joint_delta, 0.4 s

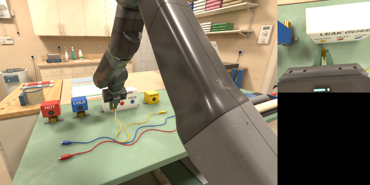R joints -24 48 78 -12 26 20, 701 198 939, 47 11 -87, 25 -97 1, 13. Torso joints 471. Camera -8 189 1260, 93 -17 -33, -18 -98 0

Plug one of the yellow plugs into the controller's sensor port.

R500503494502502497487
